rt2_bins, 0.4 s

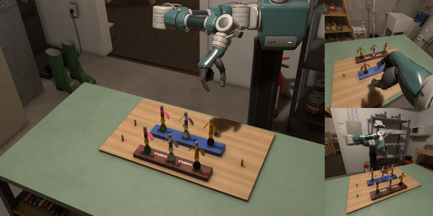R 507 -260 241, 39 23 -89, 50 -87 0, 29, tips 15 17 125, 15 77 126, 6 44 74, -10 40 66, -21 39 60. Base. Camera 1659 -247 1054, -77 -14 -62, -13 99 -6

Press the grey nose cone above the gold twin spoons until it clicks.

1 128 128 128 128 128 128 179 128 128 128 128 128 128 128 128 128 128 128 128 128 128 128 128 128 128
